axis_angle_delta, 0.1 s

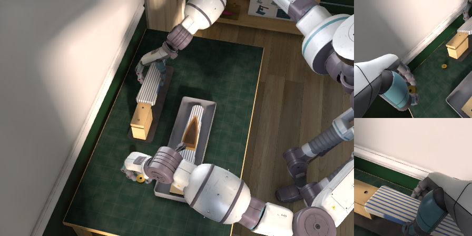R 759 -447 134, 14 27 -95, 88 -47 0, 67, tips 22 11 153, 30 100 155, 6 99 154. L 907 80 264, 0 1 -100, -69 72 0, 21, tips 21 -40 153, 30 -79 154, 6 -83 154. Base. Camera 942 725 1503, -14 -56 -82, -96 27 -2

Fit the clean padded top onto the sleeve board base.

right position: 0.1 0.1 0.0; rotation: 0.79 -0.54 0.29 0.1; gripper: 5.2; thumb: 0.3 3.6 -0.6; index: 0.0 -2.2 -0.3; middle: 0.1 -1.3 -0.3
left position: 0.0 0.0 0.0; gripper: 0.6; thumb: 0.2 -2.3 -0.8; index: -0.1 1.4 -0.5; middle: 0.0 1.0 -0.4
base: 0.0 0.0 0.0
